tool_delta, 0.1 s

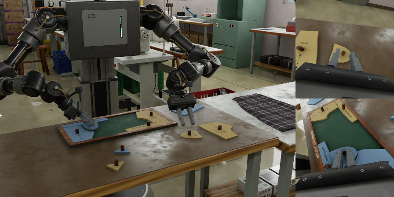R -246 525 1338, 72 68 13, 18 0 -98, 12. L 158 507 1277, 21 67 -71, -96 0 -28, 32. Camera 563, 0 30 95, 100 1 0

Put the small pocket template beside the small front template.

R497500503501500501488 L500500500
